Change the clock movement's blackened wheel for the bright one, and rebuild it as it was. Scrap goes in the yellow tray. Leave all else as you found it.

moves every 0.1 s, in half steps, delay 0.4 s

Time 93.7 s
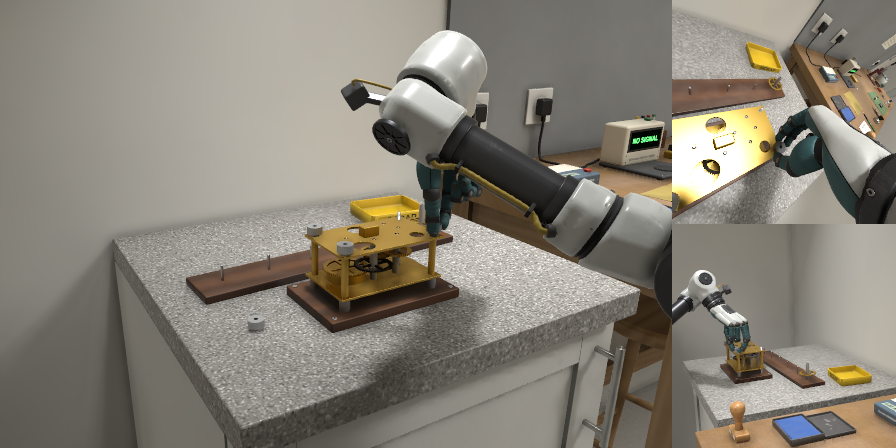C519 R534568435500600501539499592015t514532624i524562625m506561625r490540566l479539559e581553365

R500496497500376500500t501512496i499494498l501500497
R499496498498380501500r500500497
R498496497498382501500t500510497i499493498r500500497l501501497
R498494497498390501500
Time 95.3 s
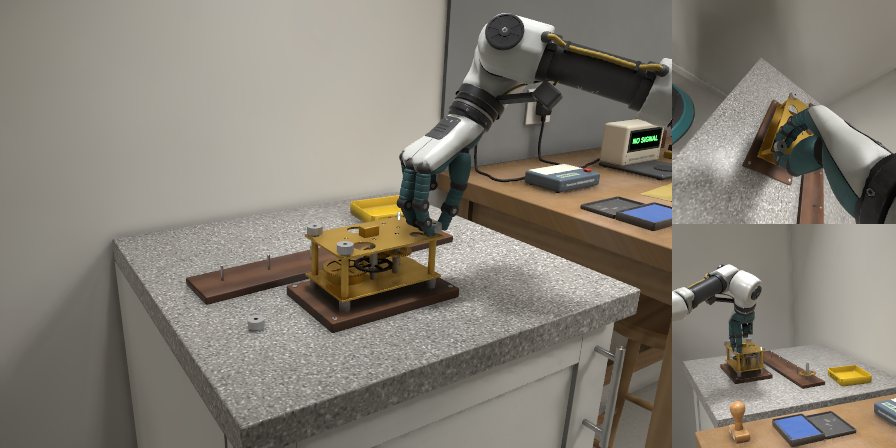C519 R534568435500600500420500440013t515533624i524562625m506559624r490541557l479541552e607529400

R505496496502586499500t499499499i500504500m500504500
R505496496502604499500t500499500m500503500
R503496498500606500500i500501500
R500496497500600500500
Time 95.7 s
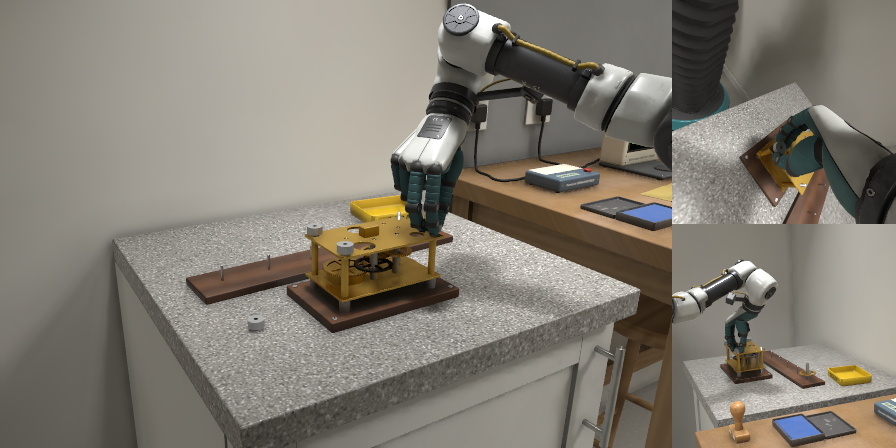C519 R533568435499600499437499422015t515531624i524562626m506559624r491541557l478541552e603529400

R498496497501594502500
R496496495501594502500
R496496495501590502500
R496496495501592502500m500499500
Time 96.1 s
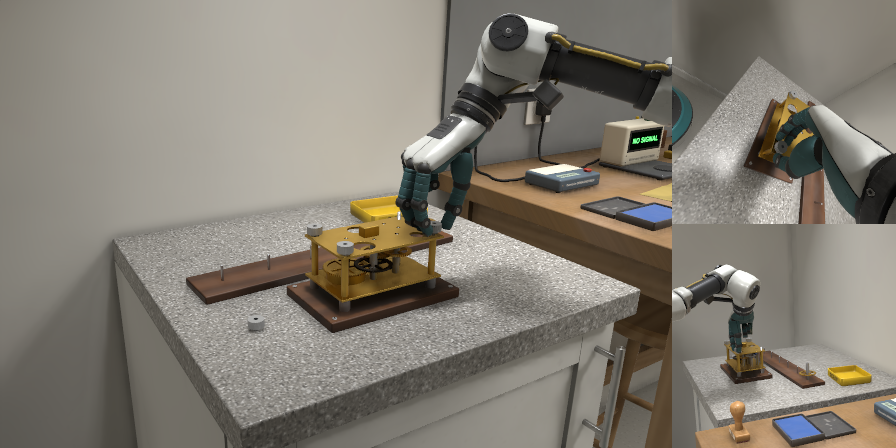C519 R534568435501600500403500474020t514530624i524565625m506564624r491540557l478540552e624524399

R498498497501598502500
R498498497503608500500
R498496497502616499500
R498496497502620499500r500500501
